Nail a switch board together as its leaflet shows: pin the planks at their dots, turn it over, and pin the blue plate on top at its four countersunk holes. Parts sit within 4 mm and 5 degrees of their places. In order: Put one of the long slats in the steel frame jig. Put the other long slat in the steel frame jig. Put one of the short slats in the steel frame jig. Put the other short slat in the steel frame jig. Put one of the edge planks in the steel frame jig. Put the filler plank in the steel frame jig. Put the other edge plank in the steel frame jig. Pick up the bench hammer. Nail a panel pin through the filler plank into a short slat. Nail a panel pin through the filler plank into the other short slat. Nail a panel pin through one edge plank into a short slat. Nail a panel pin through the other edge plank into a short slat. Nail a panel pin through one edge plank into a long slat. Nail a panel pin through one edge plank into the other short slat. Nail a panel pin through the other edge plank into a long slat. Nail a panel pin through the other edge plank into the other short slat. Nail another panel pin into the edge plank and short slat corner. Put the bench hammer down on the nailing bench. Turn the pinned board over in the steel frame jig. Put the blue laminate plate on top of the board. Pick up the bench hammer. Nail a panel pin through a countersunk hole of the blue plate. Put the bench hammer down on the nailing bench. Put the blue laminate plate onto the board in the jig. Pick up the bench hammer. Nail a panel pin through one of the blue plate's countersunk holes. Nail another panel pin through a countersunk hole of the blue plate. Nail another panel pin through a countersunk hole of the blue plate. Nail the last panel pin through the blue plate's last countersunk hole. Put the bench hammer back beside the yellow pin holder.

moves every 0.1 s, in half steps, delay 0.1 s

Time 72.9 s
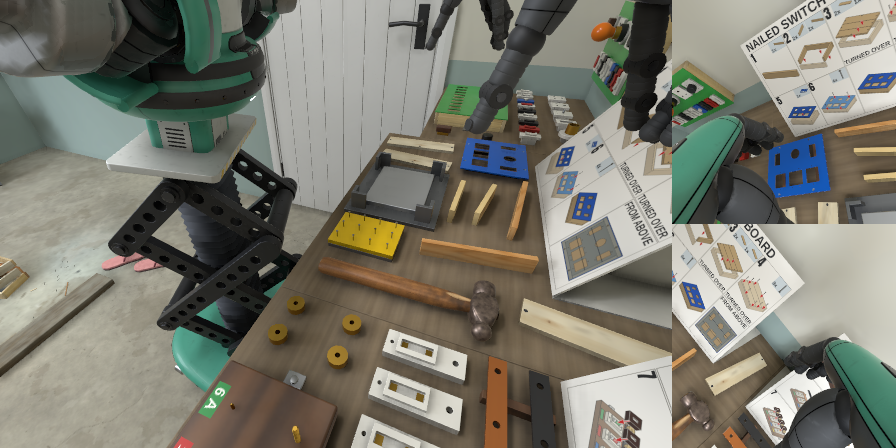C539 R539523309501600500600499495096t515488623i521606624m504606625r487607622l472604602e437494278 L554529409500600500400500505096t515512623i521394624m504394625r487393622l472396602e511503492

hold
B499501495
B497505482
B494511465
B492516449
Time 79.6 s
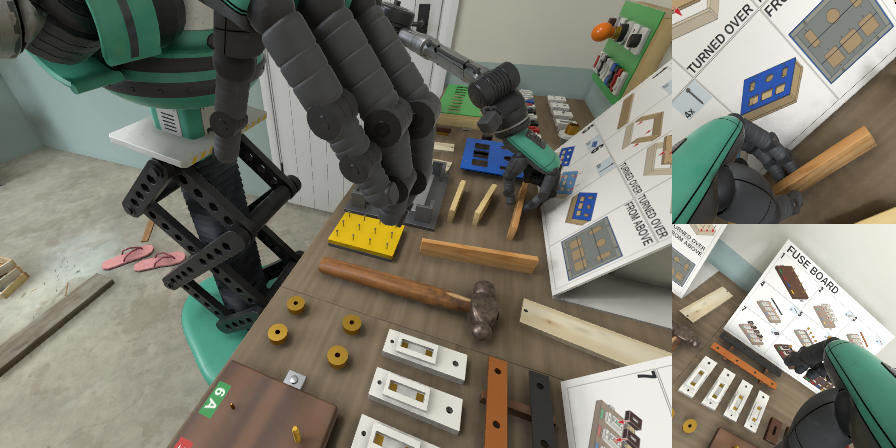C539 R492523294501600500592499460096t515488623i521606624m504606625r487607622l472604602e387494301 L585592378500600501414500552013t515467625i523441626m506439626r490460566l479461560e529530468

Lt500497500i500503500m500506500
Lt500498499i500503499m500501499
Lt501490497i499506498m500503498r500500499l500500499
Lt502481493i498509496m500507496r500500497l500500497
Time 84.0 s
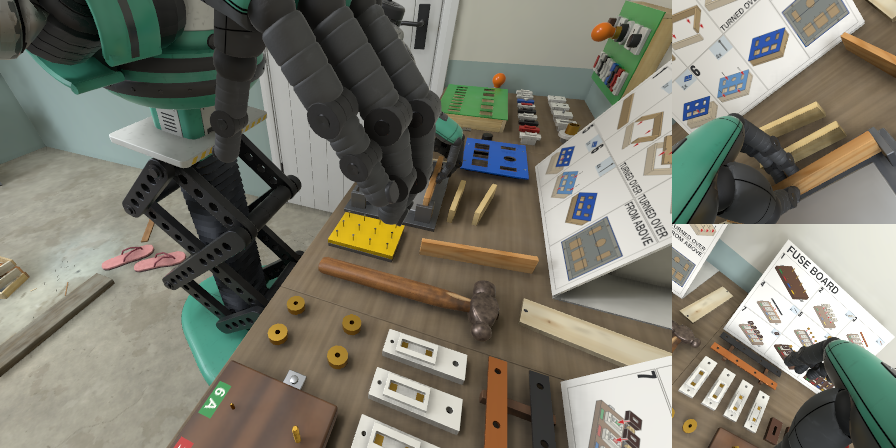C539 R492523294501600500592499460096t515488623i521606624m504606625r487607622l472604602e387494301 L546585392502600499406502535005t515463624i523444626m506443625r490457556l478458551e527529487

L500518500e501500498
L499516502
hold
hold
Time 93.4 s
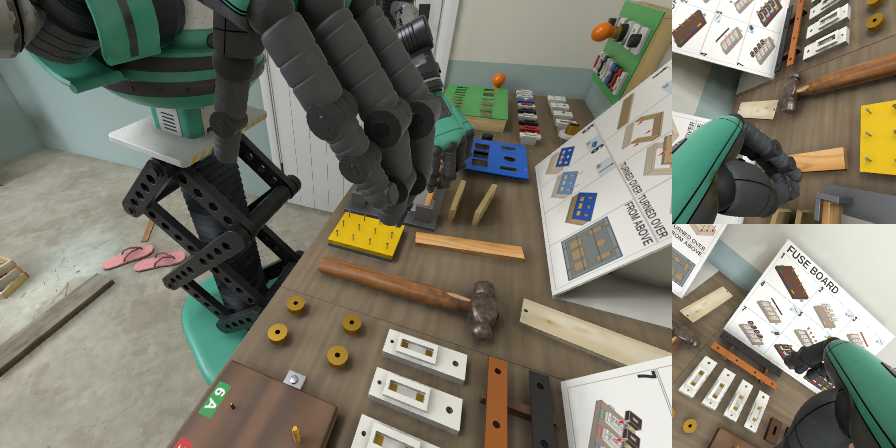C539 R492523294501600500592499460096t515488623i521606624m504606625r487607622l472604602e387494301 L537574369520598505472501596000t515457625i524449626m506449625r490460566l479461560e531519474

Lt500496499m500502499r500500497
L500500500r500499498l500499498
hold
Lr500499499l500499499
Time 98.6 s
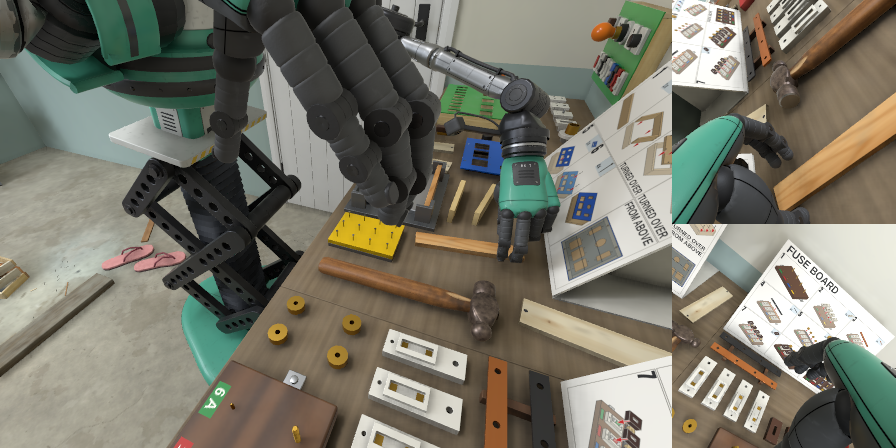C539 R492523294501600500592499460096t515488623i521606624m504606625r487607622l472604602e387494301 L566593350514599497526500597048t515485625i524422625m506422625r490460566l478461559e524530443

hold
hold
hold
Lt500496500i500502500m500503500
Lt500491500i500508500m500508500
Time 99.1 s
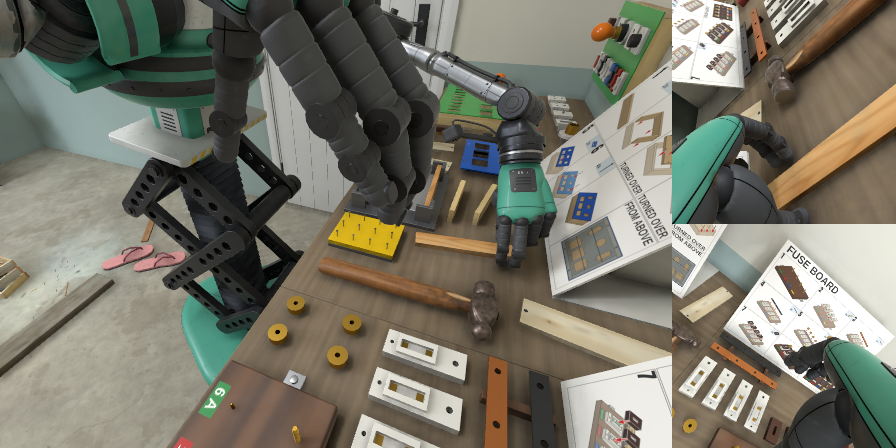C539 R492523294501600500592499460096t515488623i521606624m504606625r487607622l472604602e387494301 L566595350515599497525499597048t515485625i524422625m506422625r490460566l478461559e523531443

Lt500487500i500512500m500512500
Li500512500m500511500
Lt500496500i500505500m500505500
Lm500501500
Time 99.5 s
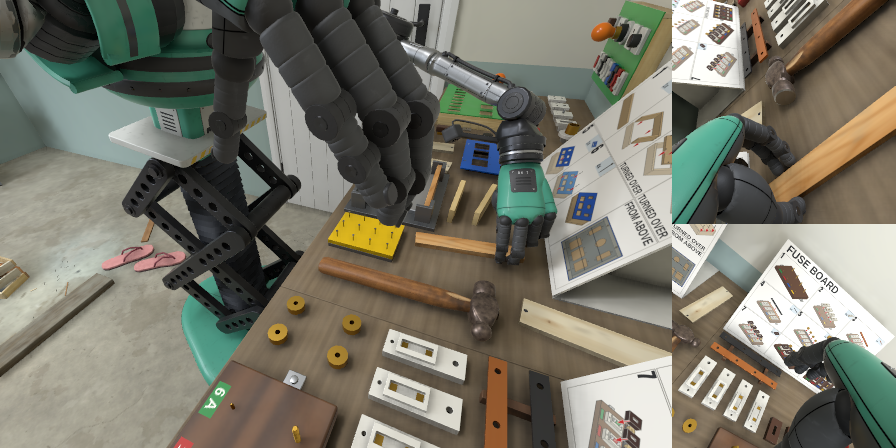C539 R492523294501600500592499460096t515488623i521606624m504606625r487607622l472604602e387494301 L566595349515599497525500597028t515474625i524431626m506432626r490460566l478461559e523531443

Lt501491497i500504499m500504498r500500499l501500499
Lt501483495i499508498m500508497r500500497l501500497
Lt502478493i499511497m500511496
Lr500500497l501500497
Lm499512496r500500497l501500498
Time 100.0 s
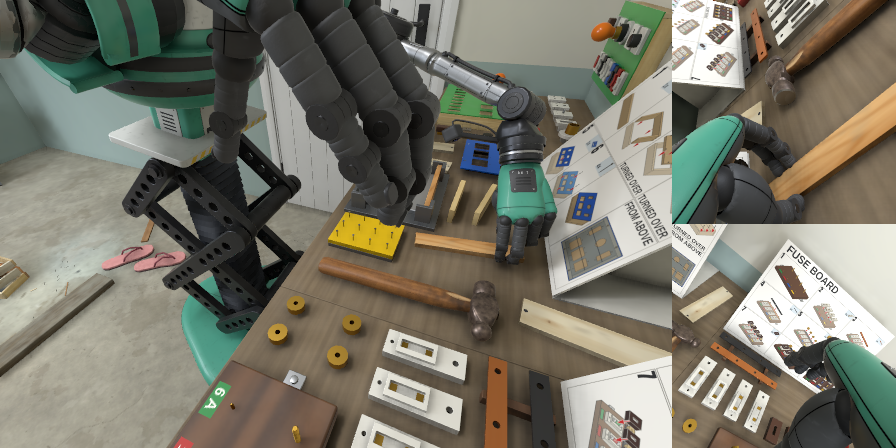C539 R492523294501600500592499460096t515488623i521606624m504606625r487607622l472604602e387494301 L566595350515599497525500597025t515472624i524432625m507432625r490460563l479461557e523531443

Lr500500497l500500498
Lr500500497l500500498
hold
Lr500499497l500499498
Ri501500500r500492501l500499501
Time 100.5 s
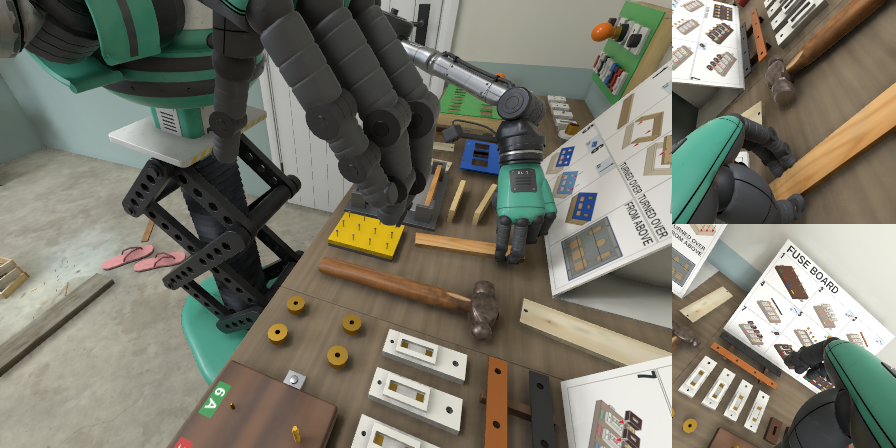C539 R492523294501600500592499460096t515488623i521606624m504606625r487607622l472604602e387494301 L566595350515599497525500597025t515472624i524432625m506433625r491460559l479461554e523531443

Ri502500500m501500500r500462496l502480507
Rm502500500r502437471l505448498 Lr499499499l500499499
Ri502500500m502500500r502447450l507438471
Rr502474452l505459452
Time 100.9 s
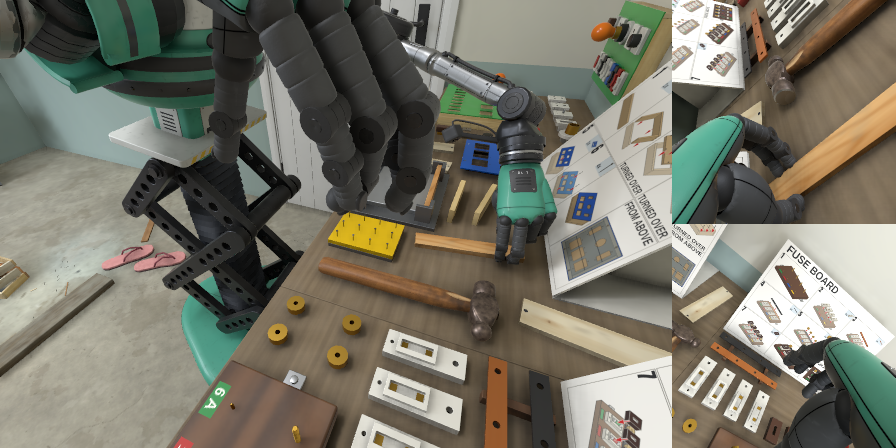C539 R492523294501600500592499460096t515488623i523605624m505606625r487565615l474579609e387494301 L566595350515599497525500597025t515472624i524432625m506433625r490459557l479460552e523531443

Rr501496473l502487464 Lr500499499l500499499
Rl500500483
hold
R504502506501496498500t500505501i500491501m500494500r500500499l501501497 L499492502502500501500
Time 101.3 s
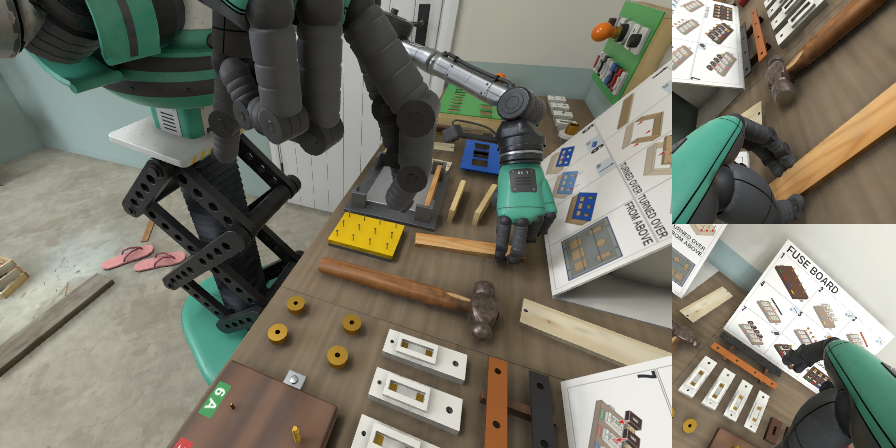C539 R492523294501600500592499460096t515488623i524605624m506606625r490540567l478538563e387494301 L566595350515599497525500597025t515472624i524432625m506433625r490458556l478458551e523531443

R511506516504488495500t500511501i500486501m500489500 L499472502
R517508527507478490500t500512501i500486500m500488500 L497442503497500501500
R519512537510470487500t500513500i500489500m500488500 L493420506492500503500
R521514542512466483500t500512500i500488500m500488500 L487420514482500505500
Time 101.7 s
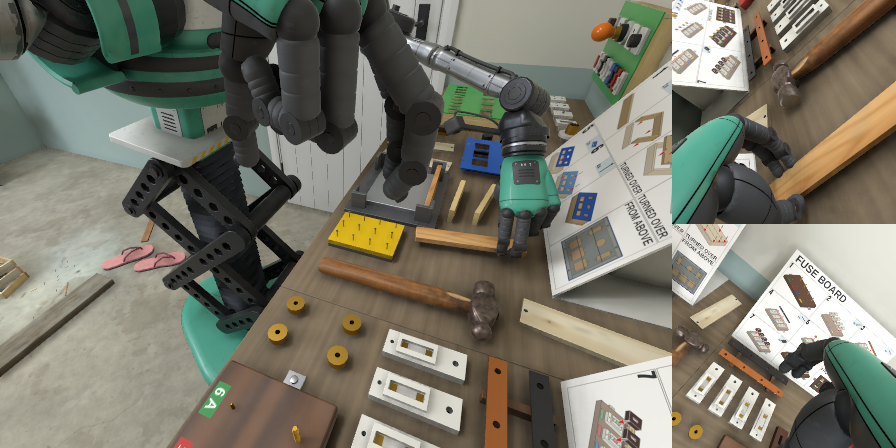C539 R494524296504600502594497467081t515498624i524592625m506596625r490540566l479539560e387497300 L566590350514599497525500597025t516472624i524433625m506433625r490458556l478458551e525529445

R523516543512464483500t500513500i500487500m500488500 L481432522473500508500e519498580
R525516542512464483500t500513500i500488500m500488500 L476450531465500511500
R525516542512464483500t500511500i500489500m500488500 L473460532462502512500
R526516540512464483500t500510500i500495500m500488500 L474466530462502512500
